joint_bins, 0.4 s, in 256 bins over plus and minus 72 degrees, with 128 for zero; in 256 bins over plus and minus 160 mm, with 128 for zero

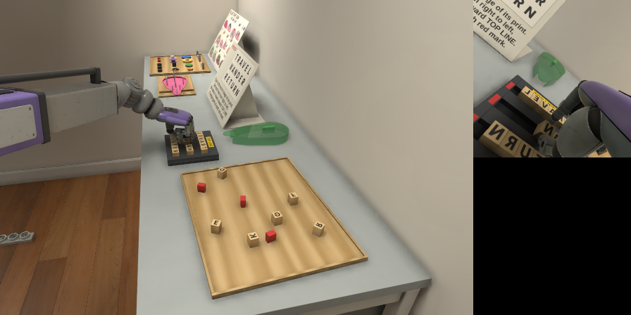R joints -39 77 203 -49 -58 78, 714 384 870, 19 -7 -98, 92 -33 20, 1, tips 15 32 122, 16 63 122, 7 33 72, -8 29 66, -17 31 58. Torso joints 696. Base. Camera 329 -473 1385, 47 70 -53, 83 -55 1

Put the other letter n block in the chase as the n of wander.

132 130 139 147 124 114 0 128 128 128 128 128 128 128 128 128 128 128 128 128 128 128 128 128 128 128
